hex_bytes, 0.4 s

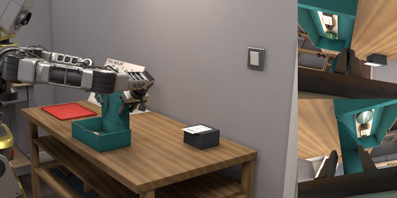R -93 463 1747, -39 75 54, -81 0 -59, 45. L -213 467 1920, 39 74 -55, 82 0 57, 5. Base. Camera 1423, 0 23 97, 100 -1 0

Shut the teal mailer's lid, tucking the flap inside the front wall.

7A16EF4727FC7CD80E986800800800800800800FD9800800800
